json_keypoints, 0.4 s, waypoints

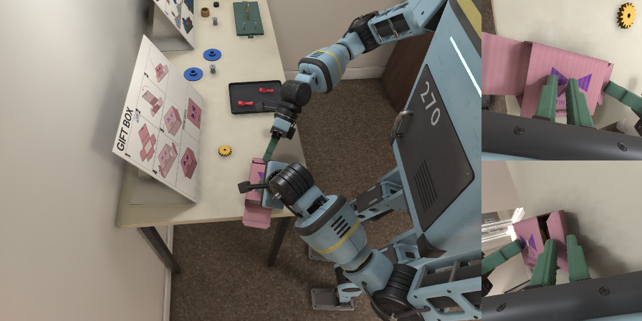R 381 -137 820, 35 71 -62, -7 -64 -77, 14. L 393 -22 843, 24 -43 -87, -9 -90 42, 13. Base. Camera 434 380 1574, 3 -55 -83, -100 -6 1
{"right": {"points": [339.1, -221.2, 894.1, 382.0, -125.7, 833.0, 379.7, -147.4, 806.9]}, "left": {"points": [363.6, 29.5, 948.1, 391.0, -36.5, 850.3, 394.1, -7.0, 836.7]}, "base": [0.0, 0.0, 0.000]}

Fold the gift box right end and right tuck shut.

{"right": {"points": [340.5, -212.0, 899.8, 383.2, -117.4, 837.6, 381.1, -137.4, 813.5]}, "left": {"points": [363.8, 29.3, 943.3, 390.8, -36.7, 845.3, 393.9, -6.6, 831.6]}, "base": [0.1, 0.1, 0.000]}
